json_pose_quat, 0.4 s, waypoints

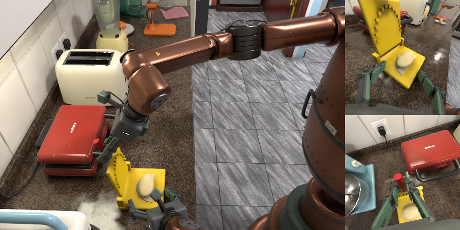R 802 100 177, 53 0 -85, 0 -100 0, 23. L 680 149 27, 39 -72 -57, -90 -42 -8, 105. Camera 594 617 798, 3 -74 -68, -100 -3 0
{"right": {"position": [0.802, 0.100, 0.177], "rotation": [0.000, -0.962, 0.001, -0.275], "gripper": 0.023}, "left": {"position": [0.680, 0.149, 0.027], "rotation": [0.218, 0.739, -0.490, 0.408], "gripper": 0.105}}

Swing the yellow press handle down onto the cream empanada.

{"right": {"position": [0.777, 0.100, 0.165], "rotation": [0.000, -0.955, 0.002, -0.296], "gripper": 0.022}, "left": {"position": [0.682, 0.145, 0.015], "gripper": 0.104}}
